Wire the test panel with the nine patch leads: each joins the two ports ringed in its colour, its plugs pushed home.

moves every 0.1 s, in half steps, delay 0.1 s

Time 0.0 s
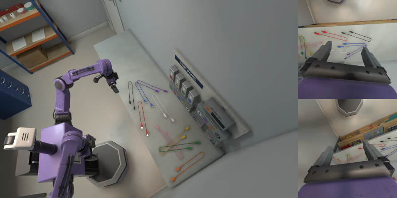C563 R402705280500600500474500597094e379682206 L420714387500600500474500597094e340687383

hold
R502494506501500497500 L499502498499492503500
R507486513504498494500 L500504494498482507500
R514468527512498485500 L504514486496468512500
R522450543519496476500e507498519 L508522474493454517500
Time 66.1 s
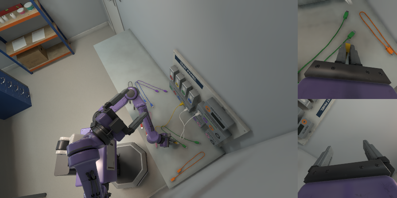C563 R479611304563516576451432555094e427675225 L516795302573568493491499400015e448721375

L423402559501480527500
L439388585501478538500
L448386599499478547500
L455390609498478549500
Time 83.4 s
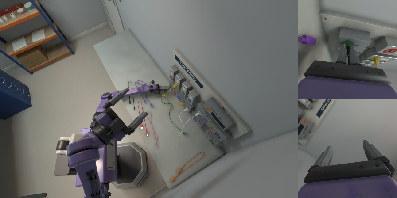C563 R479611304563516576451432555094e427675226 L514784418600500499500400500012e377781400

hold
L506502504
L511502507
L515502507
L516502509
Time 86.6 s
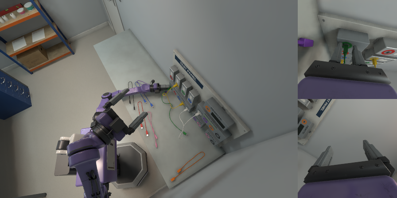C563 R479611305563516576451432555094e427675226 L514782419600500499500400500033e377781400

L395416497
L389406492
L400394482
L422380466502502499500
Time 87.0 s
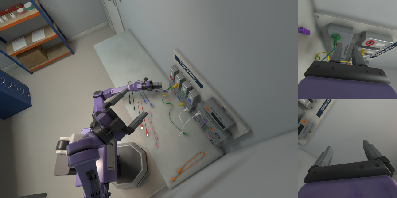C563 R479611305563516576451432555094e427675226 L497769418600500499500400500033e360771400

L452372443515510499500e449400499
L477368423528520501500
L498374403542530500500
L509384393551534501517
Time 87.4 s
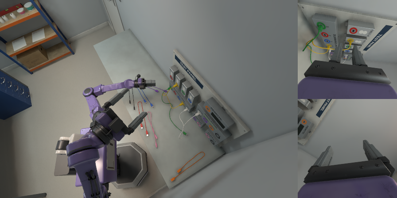C563 R478611305563516576451432555094e427675225 L487748410600500495500400493033e349754399

L514404383558538501500
L518426375561542500500
L520454368561544500500e556478531
L520480364563544499500e561478529
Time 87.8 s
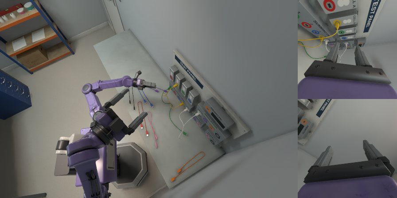C563 R479611304563516576451432555094e427675225 L489731391596507474496408462050e353745403

L521512359564542501500
L520538357564542501500
L518562358559540500500
L518576362558540501500
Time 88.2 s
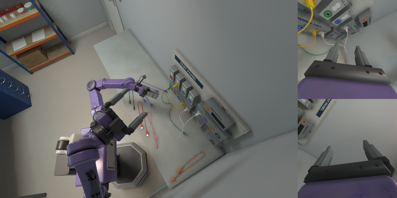C563 R479611304563516576451432555094e428675225 L492731367587521456483428433050e365741408

L516590369553536500500
L516598376551536501500
L514608383549532502500
L515610387549532500500
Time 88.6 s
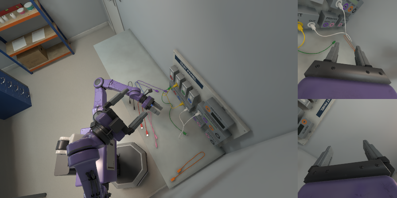C563 R479611305563516576451432555094e428675225 L495745344576537447466453419050e380741411

L517616392547530501500e616520493
Re499502504 L522618399547530501500e624528484
L527622408547532501500
L537620419547532501500
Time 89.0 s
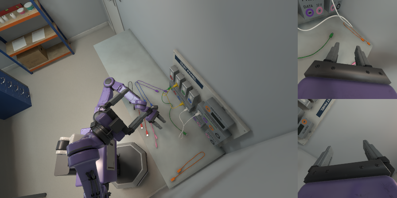C563 R479611304563516576451433555094e427675226 L498765325566553447451477416050e400743411

L563606455540528501500
L590588496532520501500
L607564534522512501500
L612546554
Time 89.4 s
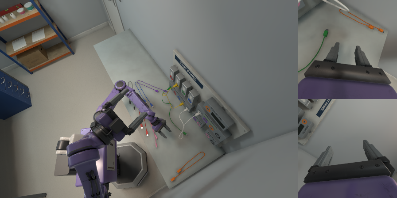C563 R479611304563516576451432555094e427675226 L508784316556566451437496423050e420748404

L603530559
L589522554
L568516542
L549512532e515512488
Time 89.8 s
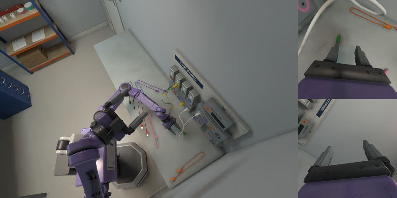C563 R479611305563516576451432555094e427675226 L526791324554569452434500425050e428749400

L530506519e508512493
hold
hold
hold
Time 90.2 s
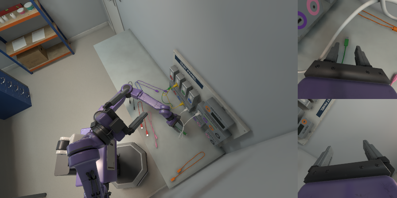C563 R479611304563516576451432555094e427676226 L532793328555569452435500424050e430751398

hold
L515514488499500498479
L529528479499502498500
L539544472
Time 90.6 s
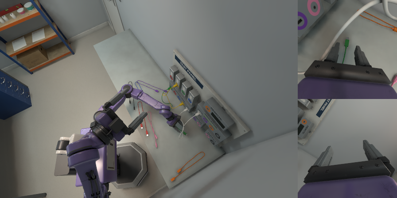C563 R479611305563516576451432555094e427676226 L533794327555568452435500424032e431751398

L538550474
L527548480500502500500
L515540488
L507524495
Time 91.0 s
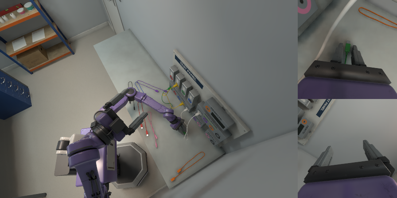C563 R479611304563516576451432555094e427676226 L539802323555568451434500425029e436755392

L502512499
hold
L499502498500500500471
hold
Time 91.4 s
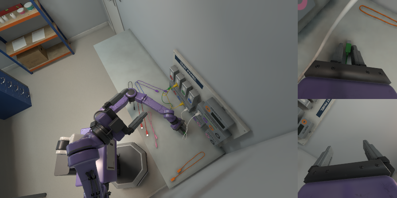C563 R479611305563516576451432555094e427675226 L540804323555568451434500425026e437756391

hold
hold
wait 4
L478482486
L452464472
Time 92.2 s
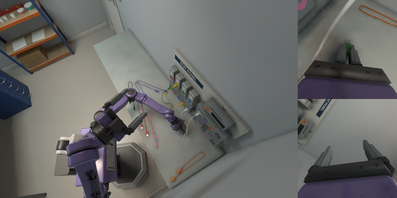C563 R479611304563516576451432555094e427676226 L540804323555568451434500425015e437756391

L418454454
L393460442
L372474432e459490534
L365482429e461498528
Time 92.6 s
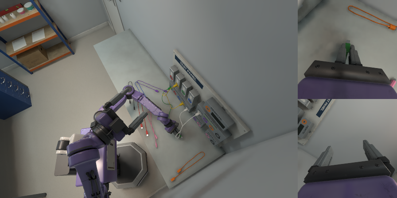C563 R479611304563516576451432555094e427676226 L526797315555568452434500425015e433753396

L379480445498494501500
L400462467498486501500
L423424504500472500500
L439386532500458500500
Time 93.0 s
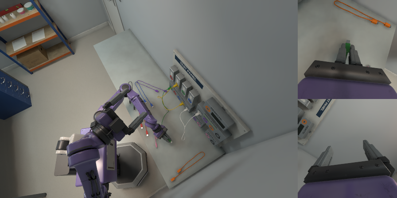C563 R479611304563516576451432555094e428675225 L506793307557568454437500422015e427752400

L457364559500448500500
L470358578500442500500
L485362596501440502500
L496366609501438502500e474450509
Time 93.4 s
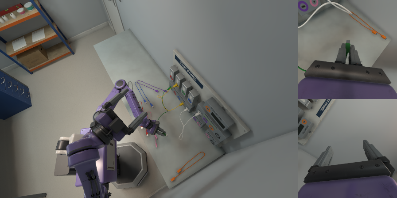C563 R479611304563516576451432555094e428675225 L498770317569567473463500407015e421743404

L508374620501438502500
L516380626500438500500
L527388632500438500500
L537398637500438500500
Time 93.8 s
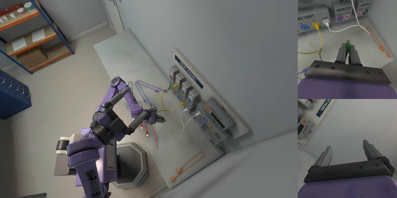C563 R479611304563516576451432555094e427675226 L500749337574568498498500400015e416735406

L548412642500438500500
L558430643502438499500
L571470630502444499500
L583510611503454501500
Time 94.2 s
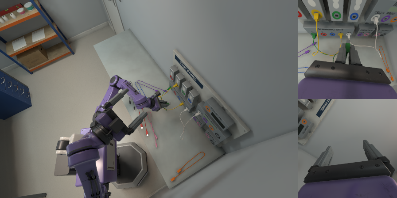C563 R479611304563516576451432555094e427675226 L508735360569568524533499406015e416729405

L585538585500472500500
L579546561502486499500e532522489
L563540541
L545530527
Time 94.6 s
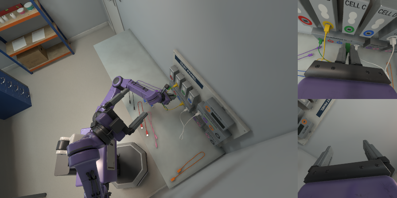C563 R479611304563516576451432555094e427675226 L521741374564568535548500412015e421729402

L526518514500500500500
L513508506
hold
hold
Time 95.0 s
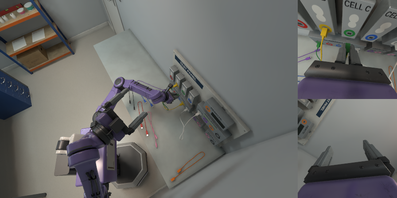C563 R479611304563516576451432555094e427675226 L526744377564568536549500413015e424731401

hold
L513498506
L524498513
L531498515501502497500
L529498515
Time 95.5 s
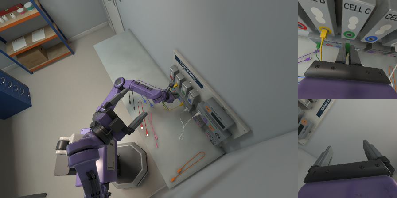C563 R479611304563516576451432555094e427675226 L528744378564568536548500413015e425731401

L524498513
L519498510
L516498509
L516500509
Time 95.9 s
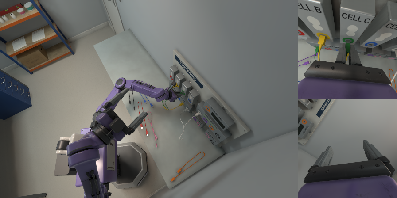C563 R479611305563516576451432555094e427675226 L532744380565567535548500412015e426731400

L519500510
L521500512
L521500512
L524500513
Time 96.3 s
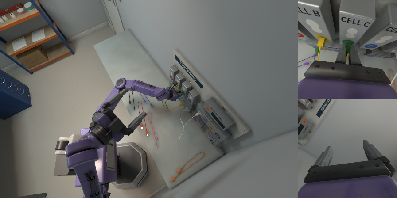C563 R478610304563516576450433555094e427675226 L533743381564568535548500412015e428731399

hold
L524500515
hold
hold
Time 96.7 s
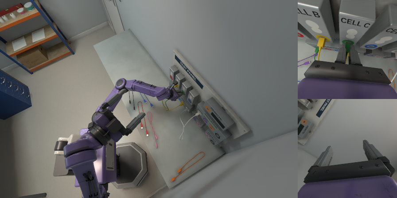C563 R477610304563516576450433555094e427675226 L534743381563569534548500412015e428731398

hold
L524502515506500492500
L524502515507500489500
hold
L524502515507500489500
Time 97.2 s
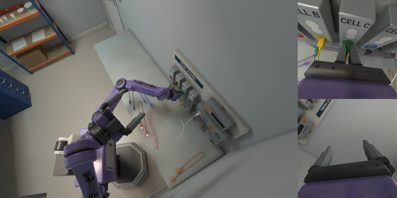C563 R477610304563516576450433555094e427675226 L534743381564568535548500412015e428731399

hold
L519502512
hold
hold
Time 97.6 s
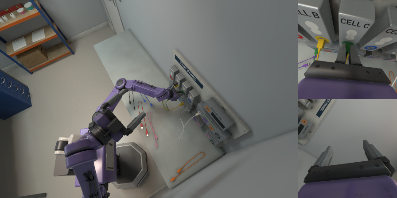C563 R477610304563516576450433555094e427675226 L535743382566566536548500412015e428732399

hold
L514502510
L508502506
L503500503
L497500499
L495500498
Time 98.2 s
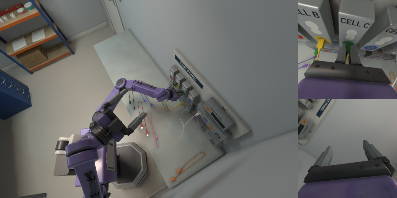C563 R478610304563516576451432555094e427675226 L535744382567565537548500412015e427732399

hold
L494500496
hold
hold
